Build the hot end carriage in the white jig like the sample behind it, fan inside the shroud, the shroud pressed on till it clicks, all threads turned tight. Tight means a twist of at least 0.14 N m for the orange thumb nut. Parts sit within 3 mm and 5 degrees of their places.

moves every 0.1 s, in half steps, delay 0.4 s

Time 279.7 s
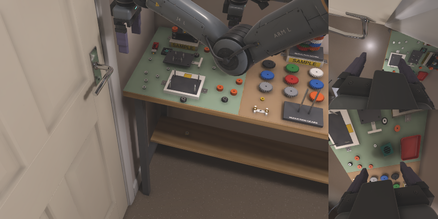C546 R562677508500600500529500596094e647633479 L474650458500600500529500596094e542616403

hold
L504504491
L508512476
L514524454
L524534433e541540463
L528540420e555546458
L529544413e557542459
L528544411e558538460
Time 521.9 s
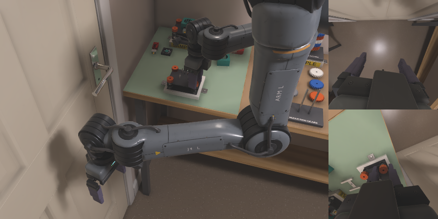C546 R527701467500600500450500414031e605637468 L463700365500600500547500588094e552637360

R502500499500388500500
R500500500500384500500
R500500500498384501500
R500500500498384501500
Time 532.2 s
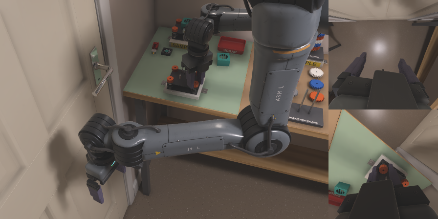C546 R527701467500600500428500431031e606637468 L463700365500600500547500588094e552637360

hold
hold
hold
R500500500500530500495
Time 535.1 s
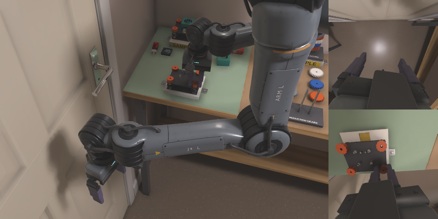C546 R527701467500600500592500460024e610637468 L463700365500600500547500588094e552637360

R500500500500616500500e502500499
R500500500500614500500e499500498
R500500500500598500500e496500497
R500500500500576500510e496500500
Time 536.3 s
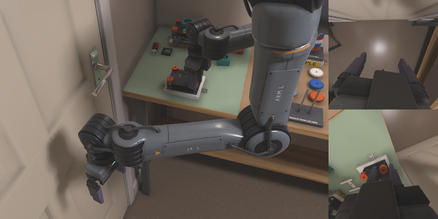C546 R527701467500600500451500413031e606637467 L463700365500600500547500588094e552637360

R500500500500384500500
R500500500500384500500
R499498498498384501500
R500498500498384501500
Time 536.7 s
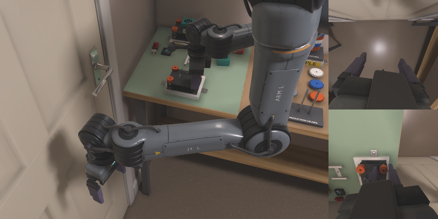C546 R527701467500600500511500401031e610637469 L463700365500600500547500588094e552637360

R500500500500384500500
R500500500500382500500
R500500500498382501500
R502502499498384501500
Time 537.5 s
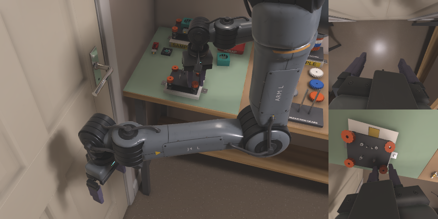C546 R527701467500600500594500533031e617636468 L463700365500600500547500588094e552637360

R500500500500384500500
R500500500500384500500
R499500498499382498500
R499500498499382498500e473504496
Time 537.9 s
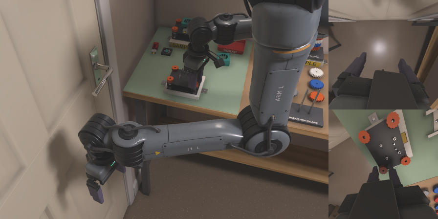C546 R527701467500600500533500594031e617636468 L463700365500600500547500588094e552637360

R498500501500384500500
R501500502500384500500
R502500499500384500500
R499500498500384500500
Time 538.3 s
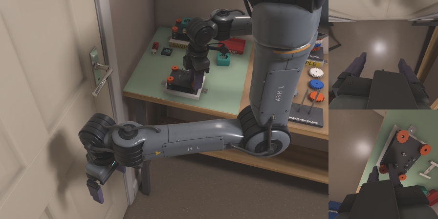C546 R527701467500600500447500585031e613636468 L463700364500600500547500588094e552637360

R500500500499384498500e480502497
R500500500499384498500e491502491
R502500499500384500500e498502496
R500500500500386500500e499502498
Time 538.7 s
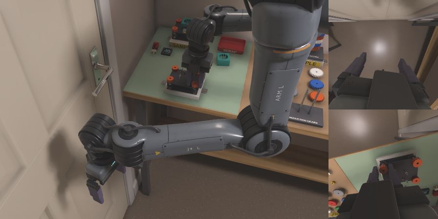C546 R527701467499600500401499512031e608637470 L463700365500600500547500588094e552637360

R500500500500402500500e499500498
R499500498500424500489e502500499
R500500500500458500500
R500500500
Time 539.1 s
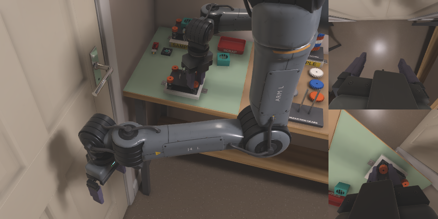C546 R527701467500600500428500431031e607637469 L463700365500600500547500588094e552637360

hold
R500500500500500500500
hold
hold
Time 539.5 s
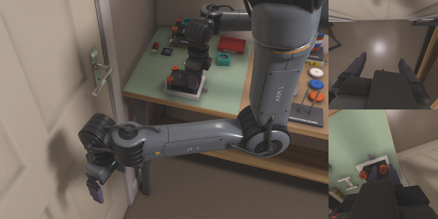C546 R527701467500600500457500410031e607637469 L463700365500600500547500588094e552637360

R500500500500500500495
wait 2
R500500500500530500500
R500500500500562500500
R500500500500590500500
R500500500500608500500
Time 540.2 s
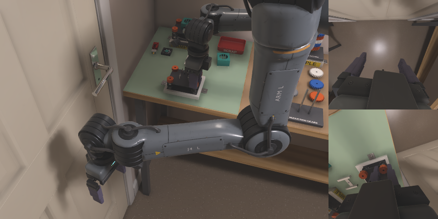C546 R527701467500600500457500410024e606637469 L463700365500600500547500588094e552637360

R500500500500616500500
R500500500500616500500
R500500500500616500500
R500500500500616500500
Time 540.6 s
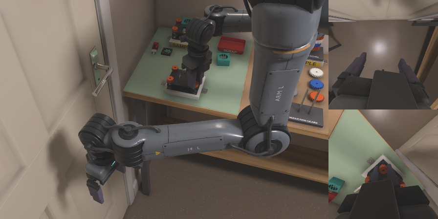C546 R527701467500600500411500454024e611637468 L463700365500600500547500588094e552637360

R500500500500616500500
R500500500500618500500
R500500500500618500500
R500500500500616500500
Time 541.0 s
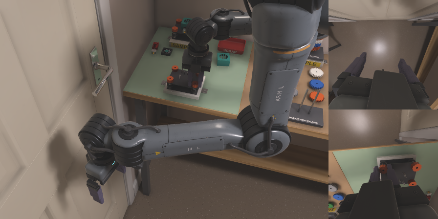C546 R527701467500600500408500540024e615636468 L463700365500600500547500588094e552637360

R500500500500616500500
R500500500500616500500
R498500501500616500500
R498500501500618500500
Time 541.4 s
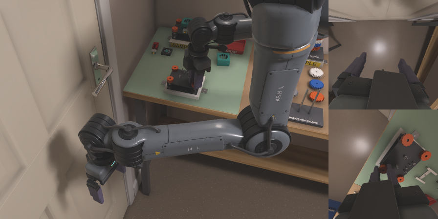C546 R527701467500600500474500597024e617636468 L463700365500600500547500588094e552637360

R498500501500618500500
R500500500500616500500
R500500500500616500500
R500500500500616500500
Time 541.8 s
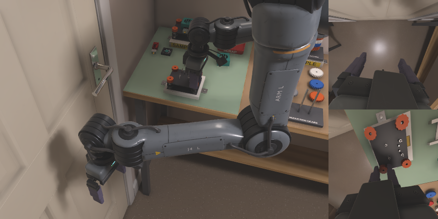C546 R527701467500600500559500580024e616636469 L463700365500600500547500588094e552637360

R498500501500616500500
R498500501500618500500
R500500500500618500500
R500500500500616500500
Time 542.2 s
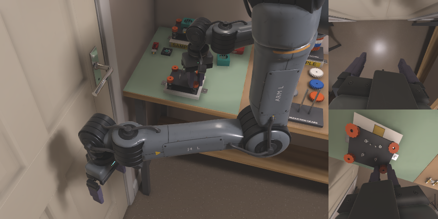C546 R527701467500600500600500504024e613637469 L463700365500600500547500588094e552637360

R500500500500616500500e485500492
R500500500500616500500e496500497
R501500502500616500500e500500500
R500500500500614500500e501500502
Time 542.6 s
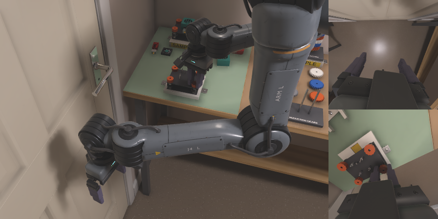C546 R527701467500600500566500425024e607637467 L463700365500600500547500588094e552637360

R500500500500598500500
R500500500500576500510e495500498
R500500500500542500507
hold
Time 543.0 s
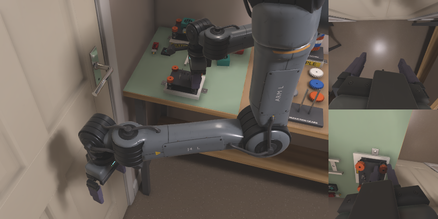C546 R527701467500600500483500401024e607637467 L463700365500600500547500588094e552637360

hold
hold
hold
R500500500500496500500
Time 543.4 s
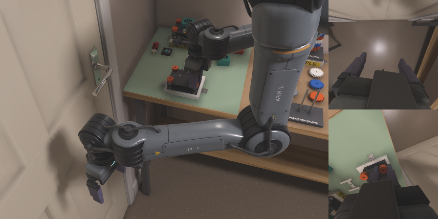C546 R527701467500600500450500413027e606637466 L463700365500600500547500588094e552637360

R500500500500470500500
R500500500500440500500
R500500500500412500500
R500500500500392500500
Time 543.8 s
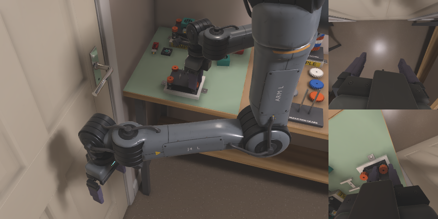C546 R527701467500600500451500413031e606637466 L463700365500600500547500588094e552637360

R500500500500384500500
R500500500500384500500
R500500500500384500500
R500500500498384501500
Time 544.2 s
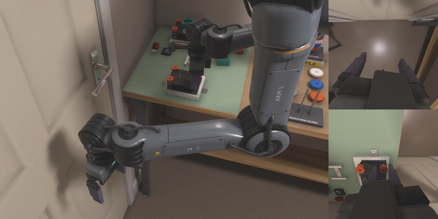C546 R527701467500600500512500401031e610637468 L463700365500600500547500588094e552637360

R500500500498384501500
R499498498500384500500
R500500500500384500500
R501500502500384500500
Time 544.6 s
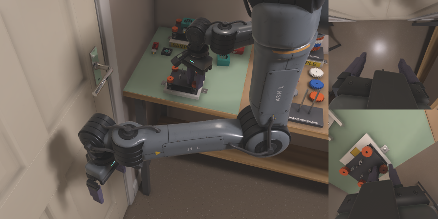C546 R527701467500600500585500447031e614636469 L463700365500600500547500588094e552637360

R500500500498384501500
R500500500500384500500
R499500498500384500500
R500500500500382500500
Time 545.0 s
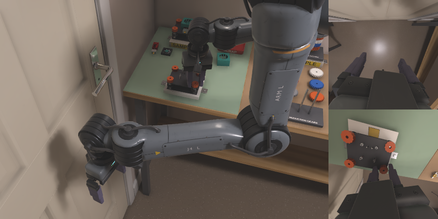C546 R527701467500600500594500533031e617636469 L463700365500600500547500588094e552637360

R500500500499382498500
R500500500499384498500
R499500498500384500500
R500500500500384500500e478502500
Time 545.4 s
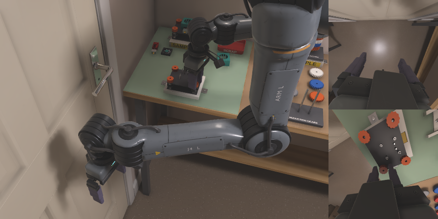C546 R527701467500600500533500594031e617636469 L463700365500600500547500588094e552637360

R501500502500384500500
R500500500500384500500
R499500498499384498500
R499500498499384498500
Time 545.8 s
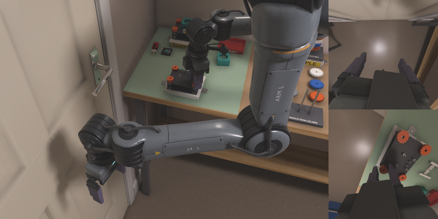C546 R527701467500600500457500590031e615636468 L463700365500600500547500588094e552637360

R499500498500384500500e481502503
R501500502500382500500e492500502
R501500502499382498500e498500496
R500500500500386500500e499500498
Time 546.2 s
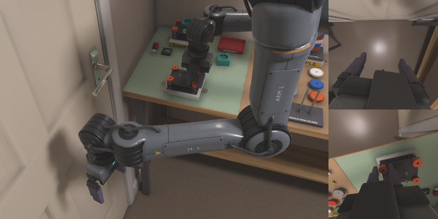C546 R527701467500600500401500512031e608637469 L463700365500600500547500588094e552637360

R501500497500404500500e500500500
R500500500500426500489e502500499
R500500500500458500500
R500500500500486500500
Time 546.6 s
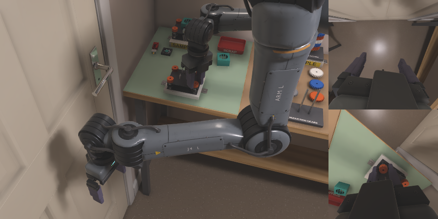C546 R527701467500600500428500431031e607637469 L463700365500600500547500588094e552637360

hold
hold
hold
hold
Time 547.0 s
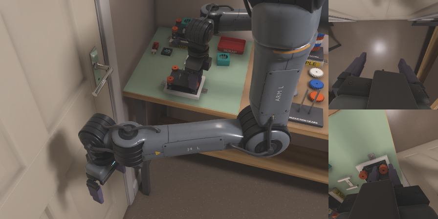C546 R527701467500600500457500410031e607637469 L463700365500600500547500588094e552637360

R500500500500500500495
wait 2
R500500500500530500500
R500502500500562500500
R500502500500590500500
R500502500500608500500
R500502500500616500500
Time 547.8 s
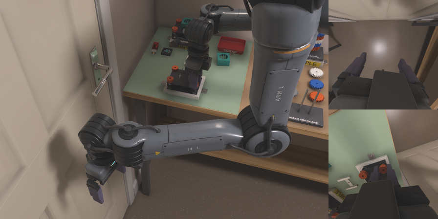C546 R527701467500600500454500411024e607637469 L463700365500600500547500588094e552637360

R500502500500618500500
R500502500500618500500
R500502500500618500500
R500502500500618500500
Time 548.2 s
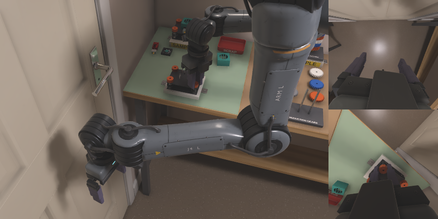C546 R527701467500600500407500463024e612637468 L463700365500600500547500588094e552637360

R500502500500618500500
R500502500500618500500
R500502500500618500500
R500502500500618500500
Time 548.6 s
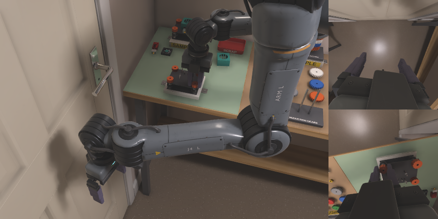C546 R527701467500600500413500550024e616636468 L463700365500600500547500588094e552637360

R500502500500618500500
R498502501500618500500
R498502501500616500500
R498502501500616500500
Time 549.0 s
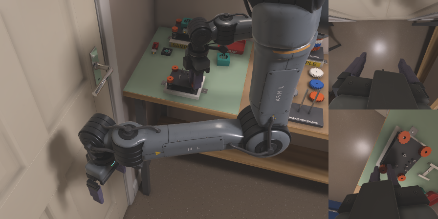C546 R527701467500600500485500599024e617636468 L463700365500600500547500588094e552637360

R498502501500618500500
R500502500500618500500
R500502500500616500500
R500502500500616500500
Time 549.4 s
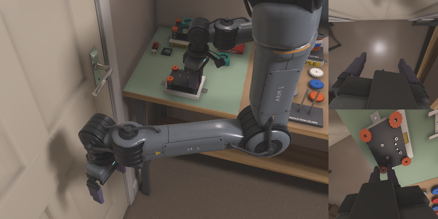C546 R527701467500600500568500574024e615636469 L463700365500600500547500588094e552637360

R500502500500618500500
R500502500500616500500
R500502500500616500500
R500502500500618500500e483500493
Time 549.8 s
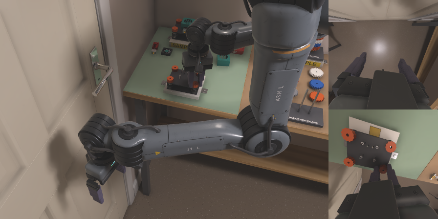C546 R527701467500600500600500504024e613636468 L463700365500600500547500588094e552637360

R500502500500618500500e497500499
R500502500500616500500e501500497
R500502500500612500500e499500498
R500502500500598500500e498500496
